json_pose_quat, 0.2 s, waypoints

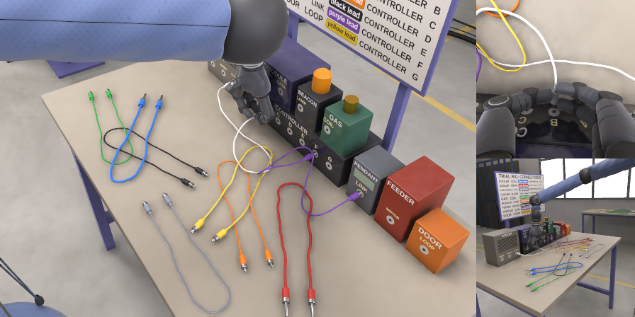R 878 -294 43, 9 -2 -100, 23 97 1, 3, tips 0 -15 159, 15 9 160, -15 13 161. Base. Camera 93 -925 874, 53 47 -70, 66 -75 0
{"arm": {"position": [0.878, -0.294, 0.043], "rotation": [0.048, 0.114, 0.992, -0.003], "gripper": 0.003, "thumb": [0.000, -0.015, 0.159], "index": [0.015, 0.009, 0.160], "middle": [-0.015, 0.013, 0.161]}, "base": [0.000, 0.000, 0.000]}

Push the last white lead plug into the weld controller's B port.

{"arm": {"position": [0.882, -0.295, 0.043], "rotation": [0.049, 0.114, 0.992, -0.003], "gripper": 0.000, "thumb": [0.000, -0.002, 0.151], "index": [0.015, 0.000, 0.155], "middle": [-0.015, 0.001, 0.154]}}
